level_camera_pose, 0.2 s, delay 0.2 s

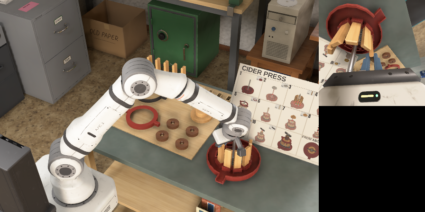R 172 1170 1141, -18 89 42, -92 0 -39, 11. Base. Camera 1303, -3 65 76, 100 5 0
R543793535482589542408500461011 B500500500

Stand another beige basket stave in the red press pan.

R543795535482589542408500461000
